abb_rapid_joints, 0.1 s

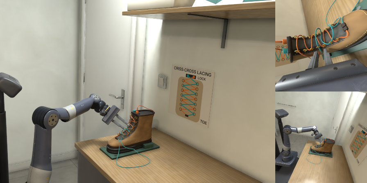R joints -25 14 68 -53 76 135, 559 39 130, 61 -57 -55, -66 2 -75, 20. Torso joints 172. Base. Camera -205 -1167 642, 56 80 -21, 83 -56 6
MoveAbsJ [-24.7,14.5,67.8,-52.9,76.3,135.3], vmax, fine, tool0;
g_MoveTo 20.1;
Set_torso [172.3];
Set_base [0.0,0.0,0.0];

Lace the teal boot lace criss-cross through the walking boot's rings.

MoveAbsJ [-26.7,21.3,63.7,-61.6,85.3,140.2], vmax, fine, tool0;
g_MoveTo 18.7;
